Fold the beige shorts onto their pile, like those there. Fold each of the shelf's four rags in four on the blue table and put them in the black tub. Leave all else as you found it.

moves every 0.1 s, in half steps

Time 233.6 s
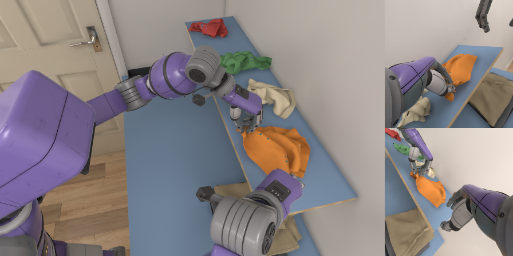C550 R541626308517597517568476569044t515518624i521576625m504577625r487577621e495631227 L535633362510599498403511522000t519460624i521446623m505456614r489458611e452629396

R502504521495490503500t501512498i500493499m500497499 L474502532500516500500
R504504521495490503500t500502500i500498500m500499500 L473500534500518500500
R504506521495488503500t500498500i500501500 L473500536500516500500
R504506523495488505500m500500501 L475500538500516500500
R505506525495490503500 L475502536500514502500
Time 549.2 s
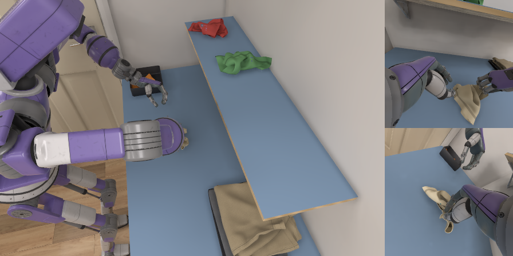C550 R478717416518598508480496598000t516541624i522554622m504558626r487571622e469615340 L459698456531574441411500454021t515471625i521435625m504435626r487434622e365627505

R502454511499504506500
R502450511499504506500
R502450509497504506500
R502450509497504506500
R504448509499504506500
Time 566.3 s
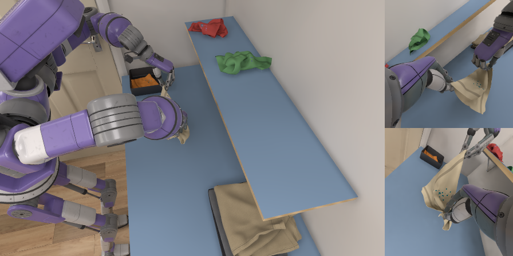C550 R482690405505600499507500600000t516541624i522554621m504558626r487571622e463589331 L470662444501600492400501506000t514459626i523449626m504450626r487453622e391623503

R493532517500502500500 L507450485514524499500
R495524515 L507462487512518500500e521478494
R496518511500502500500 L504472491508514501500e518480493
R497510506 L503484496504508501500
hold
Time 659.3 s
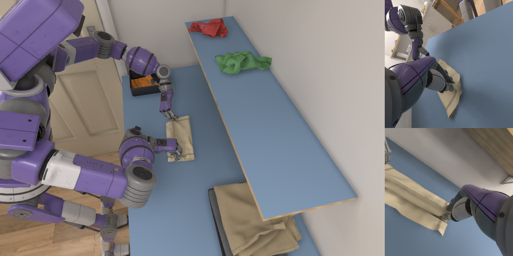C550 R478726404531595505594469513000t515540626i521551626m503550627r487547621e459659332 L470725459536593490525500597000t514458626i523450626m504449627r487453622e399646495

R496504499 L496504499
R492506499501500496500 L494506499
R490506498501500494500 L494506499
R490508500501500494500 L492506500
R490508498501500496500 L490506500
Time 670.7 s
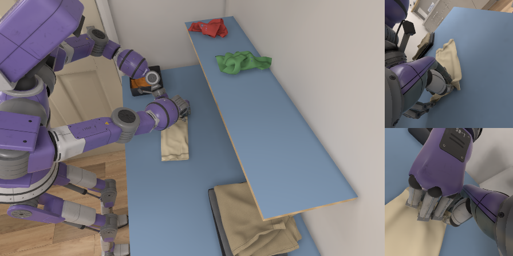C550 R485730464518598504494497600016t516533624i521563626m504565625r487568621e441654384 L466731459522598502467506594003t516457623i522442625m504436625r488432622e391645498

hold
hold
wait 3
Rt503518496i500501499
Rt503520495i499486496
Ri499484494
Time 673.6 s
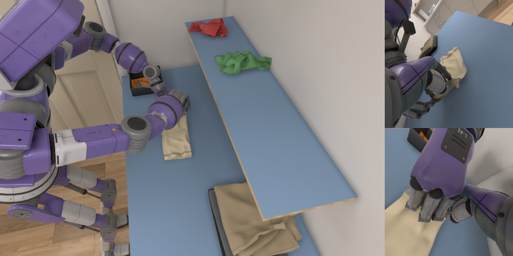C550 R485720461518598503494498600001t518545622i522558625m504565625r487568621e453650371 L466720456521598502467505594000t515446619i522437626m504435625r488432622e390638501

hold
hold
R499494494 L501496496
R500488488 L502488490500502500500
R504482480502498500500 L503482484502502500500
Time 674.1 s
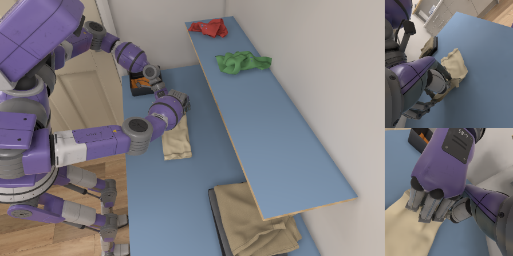C550 R485718459518598503494498600001t518545622i522558625m504565625r487568621e454649369 L466718455521598502468505594000t515446619i522437626m504435625r488432622e390638501

R505478474 L502478480504502501500
R504476470502496502500 L502478476504504501500
R504476468 L503476474
R504476466502498500500 L501476472504502503500
R505476464504498501500 L502476470506502503500
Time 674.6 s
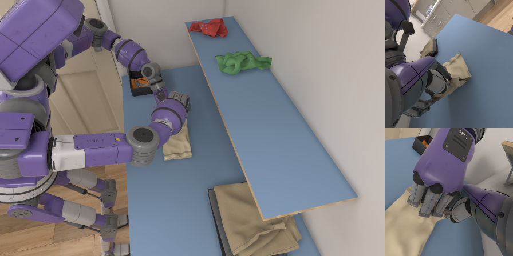C550 R486712451518598506491496600001t518545622i522558625m504565625r487568621e461646357 L467712448520598505470501595000t515446619i522437626m504435625r488432622e393635501

R503480462504498501500 L504480468506502503500e521482496
R503480462504498501500 L504480468506500501500
R503484460506500501500 L502484466506500501500
R504490458506500501500 L501490464507500503500
R502498458506500501500e507498450 L503494464509500504500
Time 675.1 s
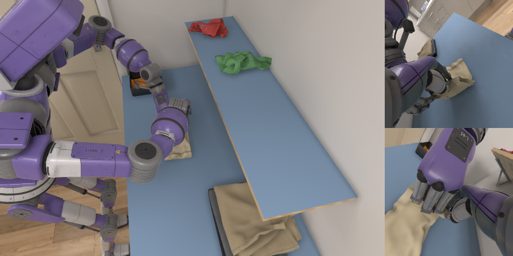C550 R487707440517598511491491599001t518545622i522558625m504565625r487568621e464645343 L467708439518598512470494595000t515446619i522437626m504435625r488432622e399631499

R504502456506500501500e505498450 L503500462509500504500
R504502456506500501500 L503502462508500501500
R504506458508500501500 L503504462510500502500
R503508460508500501500 L503508464509500504500
R504514458508500501500 L505514464509500504500
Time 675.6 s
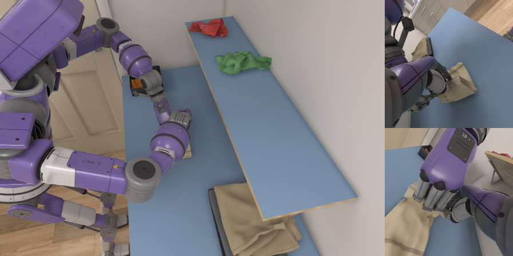C550 R488709429517597518491484598001t518545622i522558625m504565625r487568621e464646330 L468709429515597520470485594000t515446619i522437626m504435625r488432622e408631494

R505520462508500501500 L504522468509500504500
R504526468508500501500 L503528474510500502500
R504530470508500501500 L502530476508502501500e531510475
R504534470508500501500 L502530476508502501500
R506532471508500501500 L504526476508500501500
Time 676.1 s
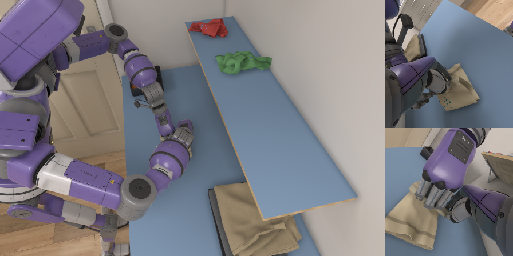C550 R489716420515596525491476597001t518545622i522558625m504565625r487568621e461653320 L469717422513595528471476593000t515446619i522437626m504435625r488432622e417635487

R503532472508500501500 L503528474507500503500
R503532472508500501500 L502526476507500503500
R505528474508500500500 L502524478508500501500
R504522480506500499500 L503518482506500501500
R503516486504500501500 L502514488504500501500
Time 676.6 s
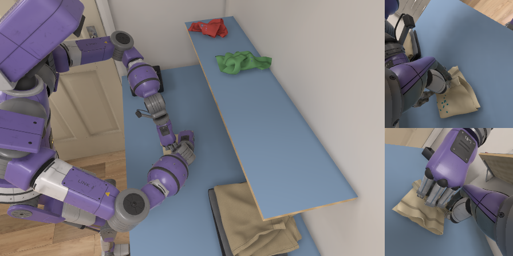C550 R490723414515594531491470595001t518545622i522558625m504565625r487568621e455661315 L470723417511593534472470591000t515446619i522437626m504435625r488432622e424639480

R501510492 L501508494
hold
hold
hold
hold
R501502496502500500500 L501504496502500500500
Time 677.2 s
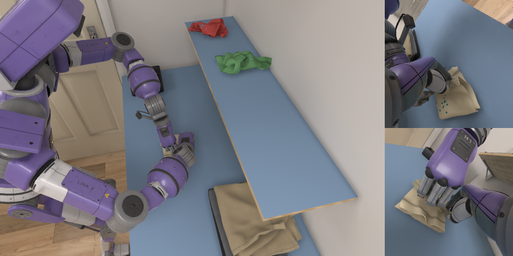C550 R490724413515594532491469595001t518545622i522558625m504565625r487568621e454662315 L470723416511593535472469591000t515446619i522437626m504435625r488432622e424640479

R501506492506500499500 L501506492504500501500
R503512486508500501500 L500510488507500503500
R505514483510500502500 L501512484509500504500
R505516483510500500500 L503514484511500504500
R505516483512500500500 L503514484511500504500
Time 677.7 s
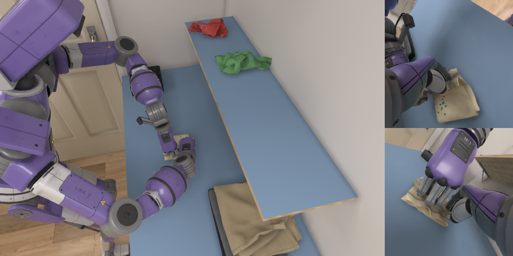C550 R491728409514591540491461592001t518545622i522558625m504565625r487568621e449668313 L470726413508590542473461588000t515446619i522437626m504435625r488432622e429641473

R505512485512500500500 L503510486510500502500
R502510488508500501500 L502508490508500501500
R501506496504500501500
L498502498502500500500
hold
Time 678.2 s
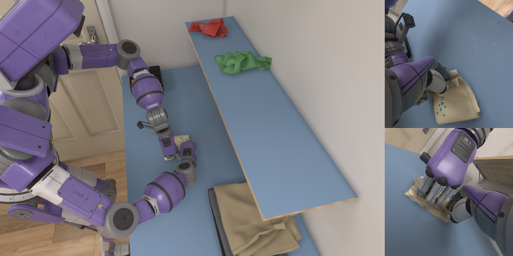C550 R492729408514588545491456589001t518545622i522558625m504565625r487568621e445672313 L471728411507588547473456586000t515446619i522437626m504435625r488432622e431642469

L500500500
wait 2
Lt503512503i499501500
Lt501524505
Lt500529506
Lt497530504
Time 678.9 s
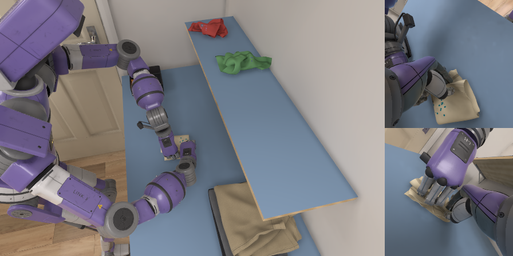C550 R492729408514588545491456589001t518545622i522558625m504565625r487568621e445672313 L471728411507588547473456586018t515470624i521438626m504435625r488432622e431642469

Lt497526501
hold
hold
hold
hold
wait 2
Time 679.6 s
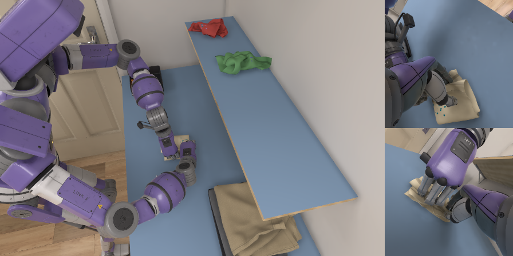C550 R492729408514588545491456589001t518545622i522558625m504565625r487568621e445672313 L471728411507588547473456586040t513491624i521438626m504435625r488432622e431642469

Rt499491502i499509500m500511500r500511500
hold
Ri499510501m500511500
Ri500512501
Ri500511501
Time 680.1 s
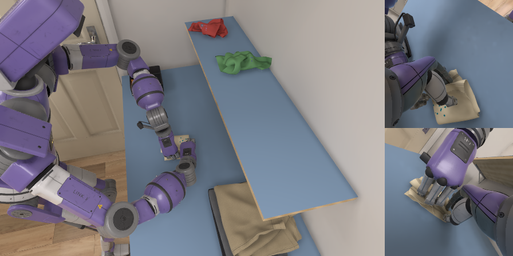C550 R492729408514588545491456589023t517537624i521572625m504578625r487579621e445672313 L471728411507588547473456586040t513491624i521438626m504435625r488432622e431642469

hold
hold
hold
hold
R500498500498500500500t498485500i500494499m500494500r500494500 L500496500496500499500t502490500i500488500m500490500r500492500
R500494502494500499500t497475500i500500499m500499500r500499500 L500492502492502499500t502495500i500482500m500484500r500488500
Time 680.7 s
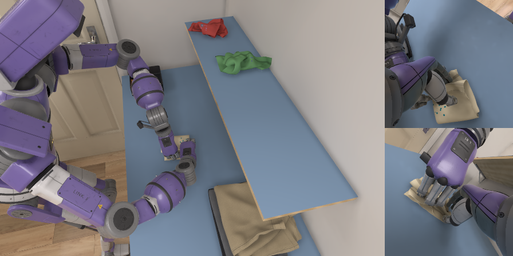C550 R492729408514589544491457590029t516531624i521574625m504575625r487576621e445672312 L471727411508589545473458587041t514487624i521432626m504430625r487428622e431642469

R499490504490500498500t498468499i500506500m500506500r500505500e521474496 L499488504488502498500t502499500i500482500m500484500r500488500
R497490506488498500500t499472498m500508500e527468497 L501486504484502497500r500492500
R495492505486498499500t500478497 L501486504482502497500
R495492505486498499500 L499488504480502496500e478494529
R497490506486498499500t501494499 L499492504480502496500e479496527
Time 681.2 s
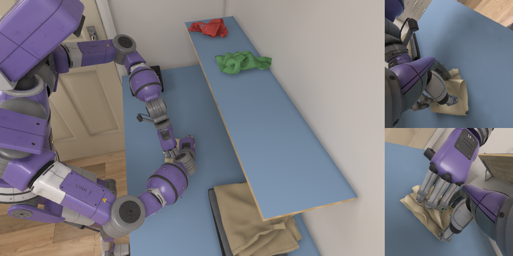C550 R491726409514593533490468594069t514498621i521582626m504582625r487582621e452664312 L471724412512594531474473593056t515489624i521418626m504418625r487418622e426641476

R497492507486500499500t500507502 L499496504480502496500e477502526
R497496507486500499500t500513503 L497500504478502496500
R497496507486498497500t500512502 L497500506479502494500
R497498507484498497500t500508501 L497500506480504496500
R497498506484498499500 L497500504480504496500
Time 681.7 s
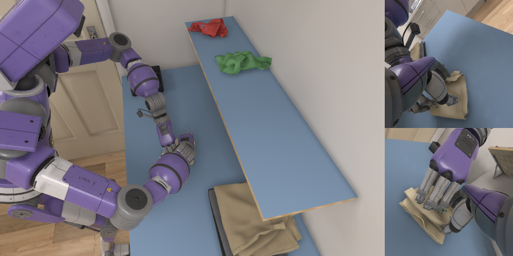C550 R490725410516597520488482598057t515510624i521582626m504583625r487582621e458656315 L470724412516598512476492597056t515489624i521418626m504418625r487418622e420642483

R497498506486500499500 L495500505480502496500
R497500507486500497500e516474521 L493502505480502496500
R497500507484498497500 L493500505480502496500
R497500507484498499500 L493502505480502496500
R497502506486500499500 L493502505480502496500
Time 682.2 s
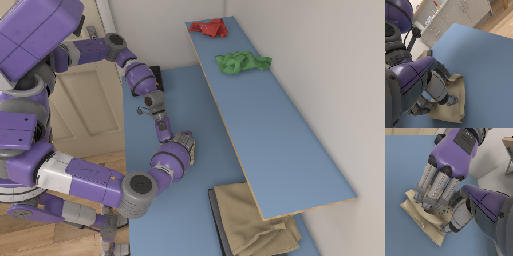C550 R489726411517598506487496599056t515511624i521582626m504583625r487582621e462650321 L469724412519598493478511597056t515489624i521418626m504418625r487418622e413645487

R499502504488500498500 L493500505482502497500
R497500504490500498500 L493500503487502495500
R497500504492500499500 L495500503491502496500
L498500502494500499500
hold
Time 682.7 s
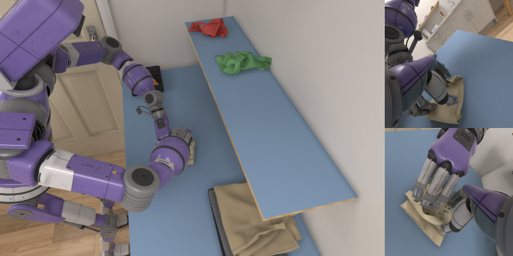C550 R489726412518598499488503599056t515511624i521582626m504583625r487582621e463648325 L467724413521596483479521595056t515489624i521418626m504418625r487418622e406650489

hold
R500488500t500502500i500497500m500497500r500497500 L500490500t500496500i500502500m500503500r500503500
R500476500t500508500i500492500m500492500r500492500 L500480502t500494500i500505500m500505500r500505500e505480507
R500472500500502502500t500512500i500488500m500488500r500488500 L499470506502496502500t500494500r500505500
R500474502500506502500t500511500i500488500m500488500r500488500 L496462509503492505500t500496500i500505500m500505500r500505500
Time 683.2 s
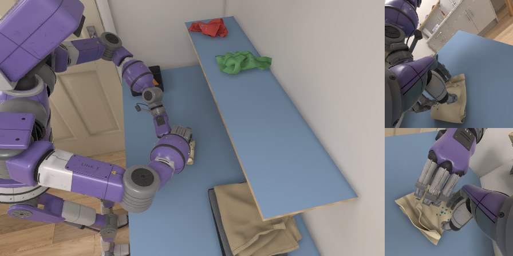C550 R489721412518598499489503599037t515520624i521572626m504573625r487573621e464646323 L467719414521597485477520595046t515483624i521422626m504422625r487423622e407646491

R496478509501512504500t500510500i500487500m500488500r500488500 L490462521503486507500t500496500m500501500
R493486515503516507500t500510500i500494500m500495500r500496500 L486466532504478509500t501485497i500509498m500505499
R490490522503518507500t500505500i500494500m500495500r500495500 L482470539506474509500t500499500i500502500m500501500
R488492522503518507500t500504500m500496500r500497500e504496513 L481474545506476509500t501490498i500507499m500505499
R488494518503518507500t501506498i500495498m500497499 L480476551506476509500t499507502i500497501m500500501
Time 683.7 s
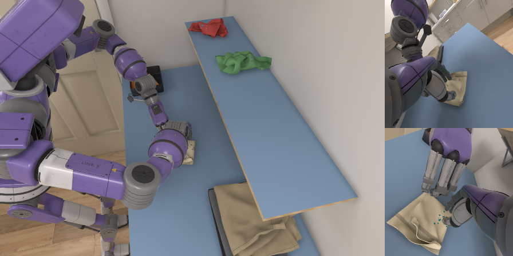C550 R486718417512599499504501600016t515530624i521561626m504562625r487563621e465645325 L463710424516599493457513589030t516474623i521430625m504427625r487425622e401635497

R491496515503516507500t502521493i499488496m501494498 L480478553504476509500
R493498507503516505500t500502500i500499500m500499500 L483484548502474509500t499507501
R494500501502514502500t501508498i500496499m500497499 L487490538501474506500
R496502499502514502500t499490503i500506502m500502501 L489492535501472506500
R496504499501514504500i500505501 L489494535501470506500
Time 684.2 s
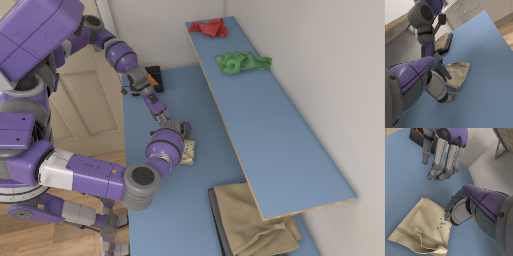C550 R484717418508600500519499598006t516538623i521558625m504560624r487562621e464647325 L459707436510599499435508575039t515481624i521426626m504426626r487425622e389632502

R494504497501514504500m500502501 L489494535499472504500
R494506497502514502500 L489494537499472504500
R493506497502512502500 L489494539499472506500
R493506497502512502500 L489494539499472506500
R494508499502514502500 L489496539499472504500
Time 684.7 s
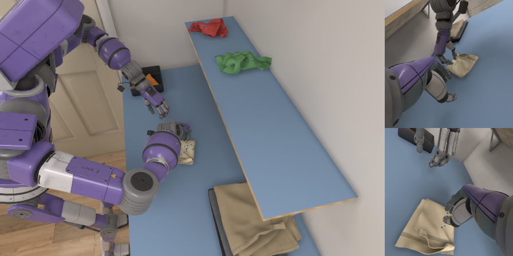C550 R483719417505600500531498595013t515532624i521561625m504561625r487562621e462650323 L455705447506600500416505555040t515481624i521426626m504426626r487425622e380631504

R492510499501514504500 L488496543499470504500
R493510497501514504500 L488496543499472504500
R491510494500514502500 L486498542499472506500
R491510496500512502500 L486498542499472506500
R493510497502510502500 L488498541499476504500
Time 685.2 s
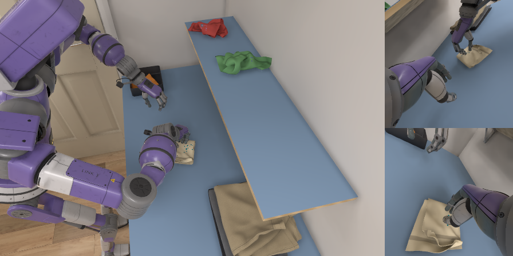C550 R480722416502600500543499590014t515532624i521561625m504561625r487562621e460654322 L452704458501600499405502530040t515481624i521426626m504426626r487425622e371629505

R494510497502508502500e496506497 L490498533502480502500
R496506497500506502500 L494498523502486502500
R498502500500504500500 L498500512500492502500
hold
hold
hold
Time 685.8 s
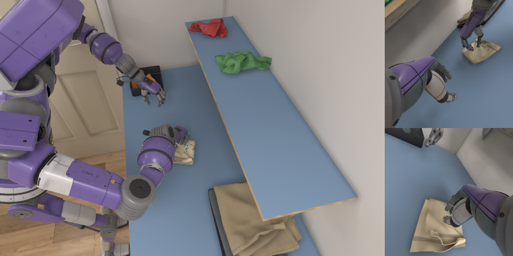C550 R480723416501600501546499589014t515532624i521561625m504561625r487562621e460656322 L451704462500600500402500522040t515481624i521426626m504426626r487425622e368628505

R496504501
R493508503
R491512504
R493514503
R493518503
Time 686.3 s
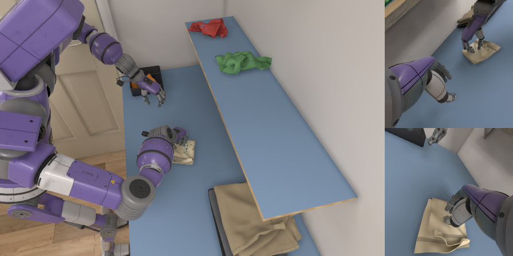C550 R478726417501600501546499589014t515532624i521561625m504561625r487562621e459657322 L451704462500600500402500522040t515481624i521426626m504426626r487425622e368628505

R495520503
R498520502
R500518500
R500516500
R500512500
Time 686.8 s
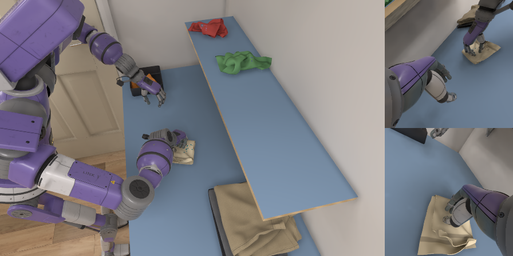C550 R477730417501600501546499589014t515532624i521561625m504561625r487562621e457660323 L451704462500600500402500522040t515481624i521426626m504426626r487425622e368628505

R500506500
hold
hold
Rt498483500 L500500500
Rt496472500
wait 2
